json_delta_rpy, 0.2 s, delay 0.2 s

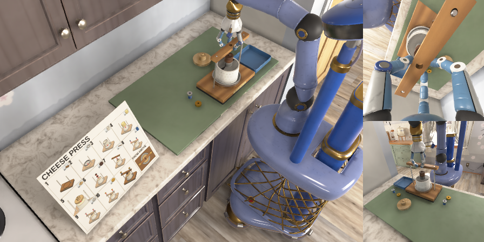R 444 3 250, 1 1 -100, 100 0 1, 35, tips 0 -32 147, 18 13 144, -19 13 144. Base. Camera -229 1039 1231, 43 -45 -78, -74 -68 -1

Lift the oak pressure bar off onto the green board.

{"arm": {"position": {"x": 10.9, "y": 12.9, "z": 10.6}, "grip": 0.14}}
